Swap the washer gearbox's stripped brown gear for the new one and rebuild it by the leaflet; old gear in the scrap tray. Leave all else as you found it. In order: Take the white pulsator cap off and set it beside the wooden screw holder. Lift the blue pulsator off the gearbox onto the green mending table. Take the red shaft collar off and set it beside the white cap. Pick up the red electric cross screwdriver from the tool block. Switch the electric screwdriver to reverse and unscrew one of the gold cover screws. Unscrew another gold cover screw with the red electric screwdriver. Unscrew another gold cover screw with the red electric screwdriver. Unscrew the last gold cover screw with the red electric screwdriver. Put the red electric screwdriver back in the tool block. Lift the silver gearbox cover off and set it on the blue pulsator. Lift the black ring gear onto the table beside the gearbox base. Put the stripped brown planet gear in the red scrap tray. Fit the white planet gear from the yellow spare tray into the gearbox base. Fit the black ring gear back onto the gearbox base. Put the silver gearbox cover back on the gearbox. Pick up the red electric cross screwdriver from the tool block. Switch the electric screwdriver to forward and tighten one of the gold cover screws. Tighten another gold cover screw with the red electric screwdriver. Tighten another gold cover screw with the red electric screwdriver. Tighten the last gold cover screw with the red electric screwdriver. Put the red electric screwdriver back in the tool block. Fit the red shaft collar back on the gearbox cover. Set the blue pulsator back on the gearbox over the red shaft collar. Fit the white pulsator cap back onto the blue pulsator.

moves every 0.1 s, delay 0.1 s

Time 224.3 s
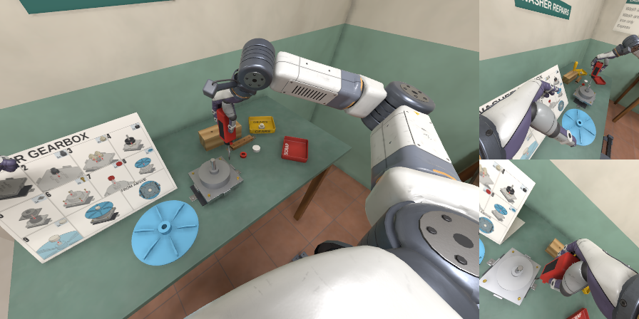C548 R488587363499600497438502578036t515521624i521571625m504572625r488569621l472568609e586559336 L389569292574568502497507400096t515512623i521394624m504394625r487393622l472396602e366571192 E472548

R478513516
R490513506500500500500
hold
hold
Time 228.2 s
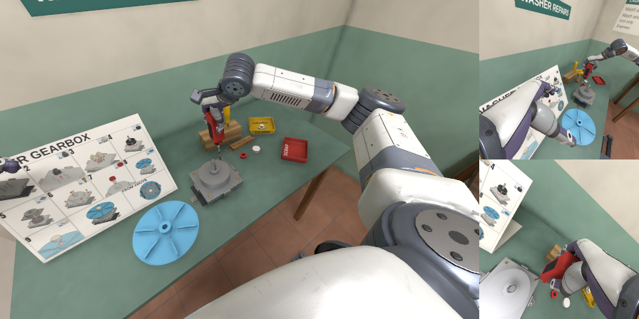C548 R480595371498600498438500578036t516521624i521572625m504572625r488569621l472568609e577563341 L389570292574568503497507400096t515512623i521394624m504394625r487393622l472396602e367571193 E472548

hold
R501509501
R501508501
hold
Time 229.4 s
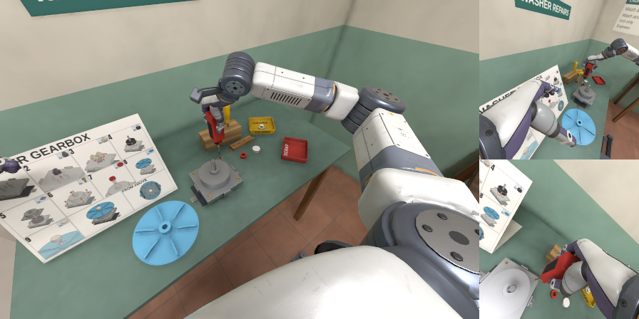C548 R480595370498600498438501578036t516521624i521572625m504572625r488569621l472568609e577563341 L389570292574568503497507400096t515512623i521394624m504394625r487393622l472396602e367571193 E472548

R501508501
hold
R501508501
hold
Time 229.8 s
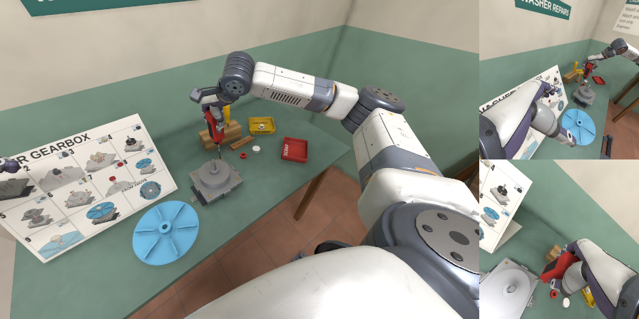C548 R480595371498600498438501578036t516521624i521572625m504572625r488569621l472568609e577563341 L389570292574568503497507400096t515512623i521394624m504394625r487393622l472396602e367571193 E472548

R501508500
hold
hold
R501507501
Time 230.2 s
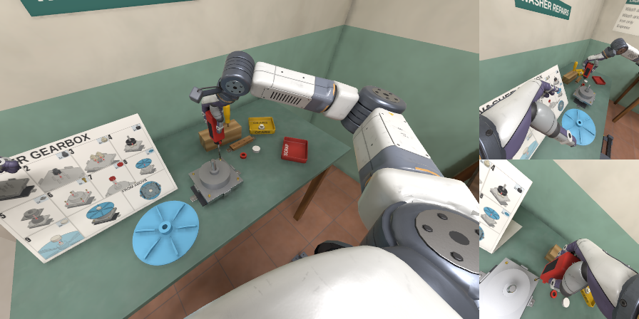C548 R480595370498600498438501578036t515521624i521572625m504572625r488569621l472568609e577563341 L389570292574568503497507400096t515512623i521394624m504394625r487393622l472396602e367571193 E472548

hold
R501508501
hold
hold
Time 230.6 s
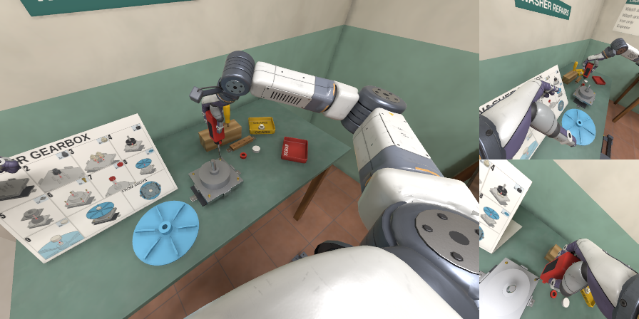C548 R480595370498600498438501578036t515521624i521572625m504572625r488569621l472568609e577563341 L389570292574568503497507400096t515512623i521394624m504394625r487393622l472396602e367571193 E472548

hold
hold
hold
hold
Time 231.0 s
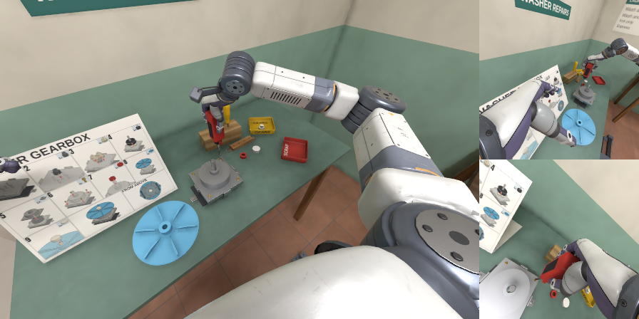C548 R480595371498600498438501578036t515521624i521572625m504572625r488569621l472568609e577563341 L389570292574568503497507400096t515512623i521394624m504394625r487393622l472396602e367571193 E472548

hold
hold
hold
hold
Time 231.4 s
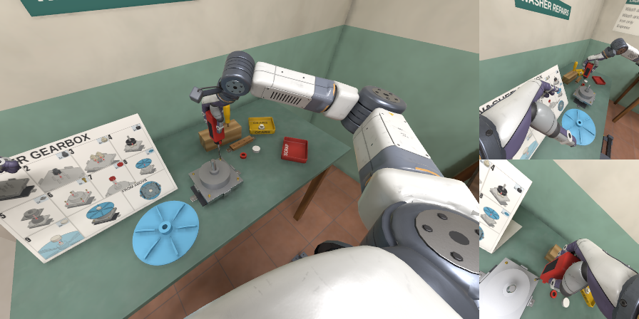C548 R480595371498600498438501578036t515521624i521572625m504572625r488569621l472568609e577563341 L389570292574568503497507400096t515512623i521394624m504394625r487393622l472396602e367571193 E472548

hold
hold
hold
hold
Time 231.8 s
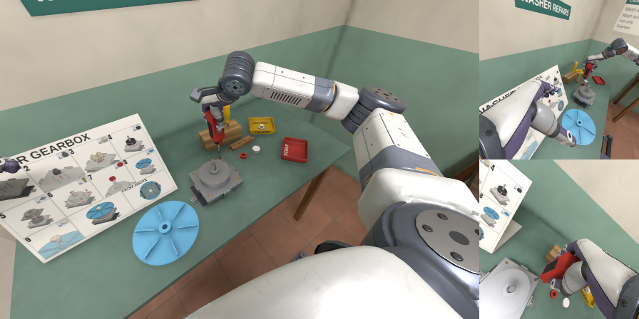C548 R480595371498600498438501578036t515521624i521572625m504572625r488569621l472568609e577563341 L389570292574568503497507400096t515512623i521394624m504394625r487393622l472396602e367571193 E472548

hold
hold
hold
hold
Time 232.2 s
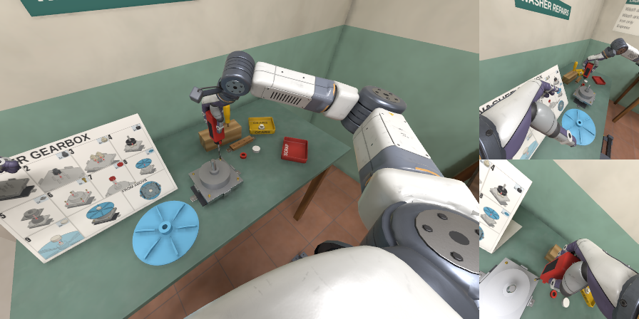C548 R480595371498600498438501578036t515521624i521572625m504572625r488569621l472568609e577563341 L389570292574568503497507400096t515512623i521394624m504394625r487393622l472396602e367571193 E472548

R500505500
R501502500
R500500500
R500498500
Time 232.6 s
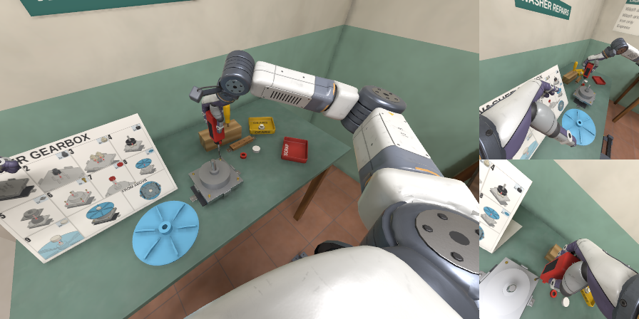C548 R480594370499600497438501578036t515521624i521572625m504572625r488569621l472568609e577562340 L389570292574568502497507400096t515512623i521394624m504394625r487393622l472396602e367571192 E472548

R500496500
R500493500
R500491500
R500491500
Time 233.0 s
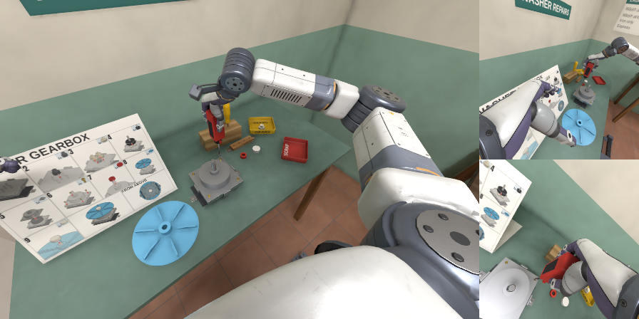C548 R480593370499600497438502578036t515521624i521572625m504572625r488569621l472568609e577562340 L389570292574568502497507400096t515512623i521394624m504394625r487393622l472396602e367571192 E472548

R500493500
R499493499
R492491497
R482490493
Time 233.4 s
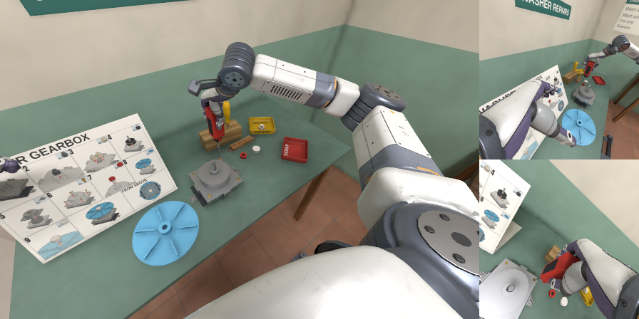C548 R480591370499600497438502578036t515521624i521572625m504572625r488569621l472568609e577561340 L389570292574568502497507400096t515512623i521394624m504394625r487393622l472396602e367571192 E472548

R466493485
R455497478
R452499467e455497509
R459500461e461498506
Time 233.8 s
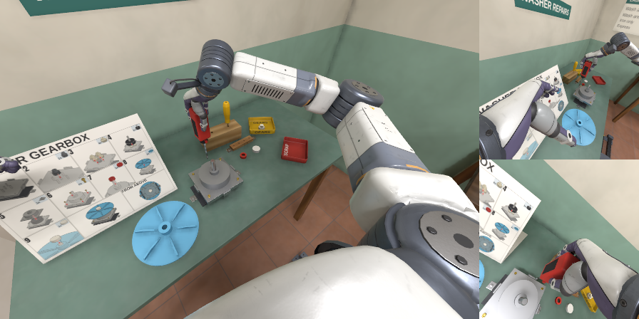C548 R466589364499600497438502578036t515521624i521572625m504572625r488569622l472568609e566561343 L389570292574568502497507400096t515512623i521394624m504394625r487393622l472396602e367571192 E472548

R473506466500500501500e474501503 Le500501500
R485513477e484507501
R494512490e493506500
Re497502500
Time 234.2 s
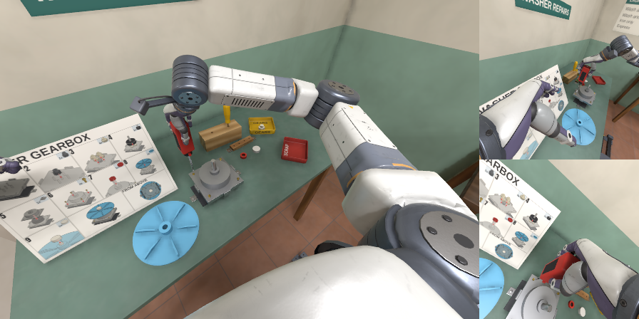C548 R456592352498600497438501578036t515521624i521572625m504572625r488569622l472568609e555561345 L389570292574568502497507400096t515512623i521394624m504394625r487393622l472396602e367571192 E472548

hold
hold
hold
hold
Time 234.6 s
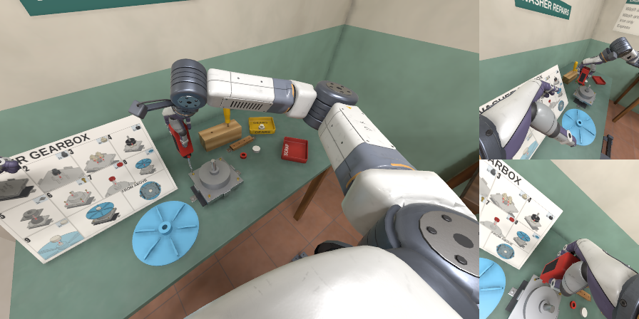C548 R456593352498600497438501578036t515521624i521572625m504572625r488569622l472568609e554562345 L389570292574568502497507400096t515512623i521394624m504394625r487393622l472396602e367571192 E472548

hold
R501500502
R501501503
R501504502
R500507500
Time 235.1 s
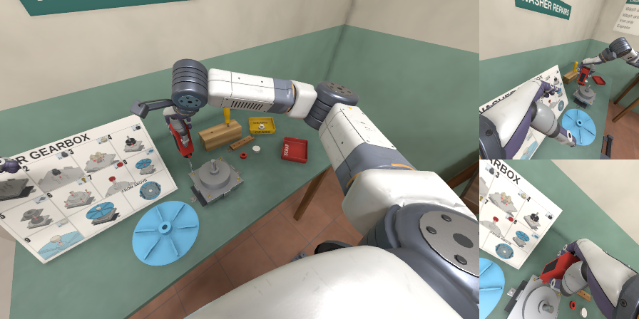C548 R456593353498600497438501578036t515521624i521572625m504572625r488569622l472568609e554562345 L389570292574568502497507400096t515512623i521394624m504394625r487393622l472396602e367571192 E472548

R500507499
R500504500
hold
hold
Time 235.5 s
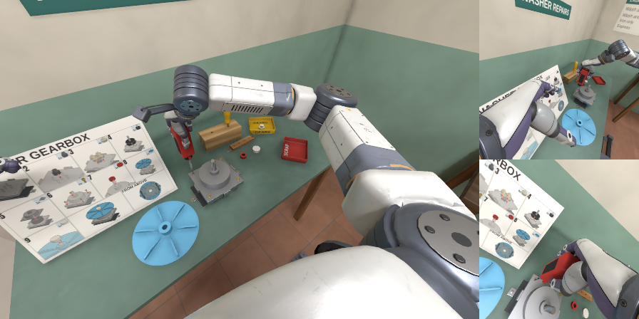C548 R456596353498600497438501578036t515521624i521572625m504572625r488569622l472568609e555563345 L389570292574568502497507400096t515512623i521394624m504394625r487393622l472396602e367571192 E472548

R500502500
R500505500
R500508500
R500509500
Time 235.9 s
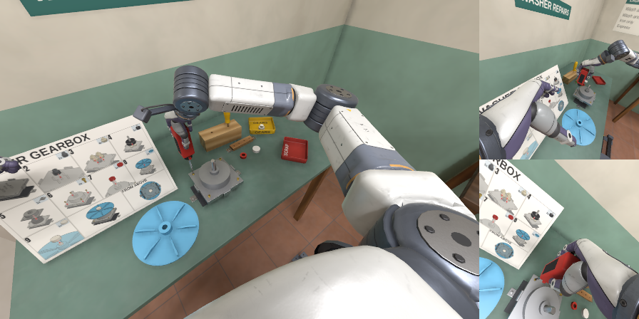C548 R456596353498600497438501578036t515521624i521572625m504572625r488569621l472568609e554564345 L389570292574568502497507400096t515512623i521394624m504394625r487393622l472396602e367571192 E472548

R501509500
hold
R501508500
hold
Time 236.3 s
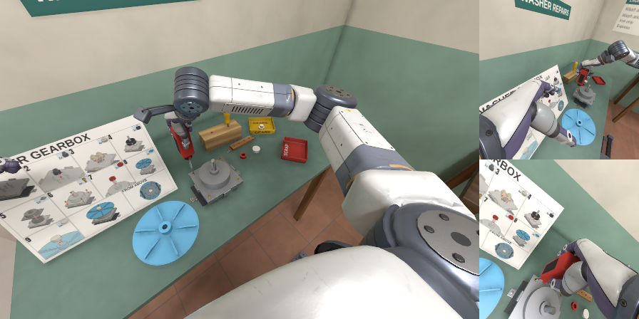C548 R456596353497600497438500578036t515521624i521572625m504572625r488569621l472568609e554564346 L389570292574568503497507400096t515512623i521394624m504394625r487393622l472396602e367571193 E472548

hold
hold
hold
R501508501
